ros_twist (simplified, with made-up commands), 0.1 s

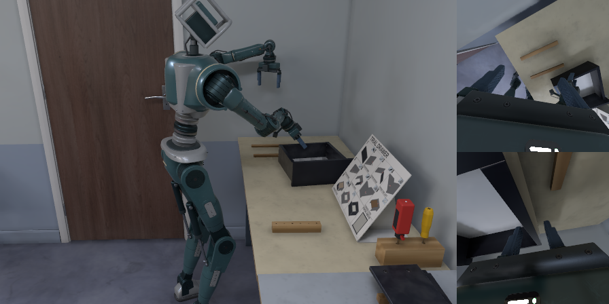R 610 13 91, 59 -15 -79, 26 96 1, 45. L 554 296 358, 1 0 -100, 51 -86 0, 110. Base. Camera -523 -1666 829, 36 86 -36, 92 -39 -1

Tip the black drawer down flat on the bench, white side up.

right_twist: {linear: {x: -0.121, y: 0.006, z: 0.141}, angular: {x: 0.00, y: 0.00, z: 0.00}}
right_gripper: {position: 0.045}
left_twist: {linear: {x: 0.000, y: 0.000, z: 0.000}, angular: {x: 0.00, y: 0.00, z: 0.00}}
left_gripper: {position: 0.110}
cmd_vel: {linear: {x: 0.000, y: 0.000}, angular: {z: 0.00}}
